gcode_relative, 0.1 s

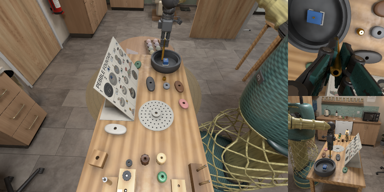R 632 -275 1025, 0 0 -100, -21 98 0, 8. Base. Camera 504 504 1458, 20 -60 -78, -95 -33 1

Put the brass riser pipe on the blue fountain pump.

G91 G1 X-3.2 Y-21.3 Z-3.7 A0.0 B0.0 C0.0 S0.0
